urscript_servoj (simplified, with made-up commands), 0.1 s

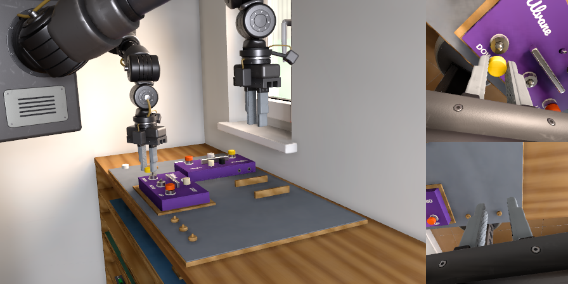R joints 128 51 -124 118 -77 19 -20, 450 -375 263, 0 0 -100, -13 -99 0, 28. L joints 96 2 -114 112 -65 -3 41, 403 36 88, 0 0 -100, 39 -92 0, 24. Torso joints 758. Base. Camera -218 -1070 420, 60 77 -21, 78 -62 -4
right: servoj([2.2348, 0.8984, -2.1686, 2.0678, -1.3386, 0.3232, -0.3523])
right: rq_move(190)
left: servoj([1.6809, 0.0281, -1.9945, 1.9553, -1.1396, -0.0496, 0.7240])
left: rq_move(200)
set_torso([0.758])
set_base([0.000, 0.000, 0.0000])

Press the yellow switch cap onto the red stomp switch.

left: servoj([1.6814, 0.0348, -1.9964, 1.9490, -1.1381, -0.0469, 0.7111])
left: rq_move(253)
set_base([0.000, 0.000, -0.0006])
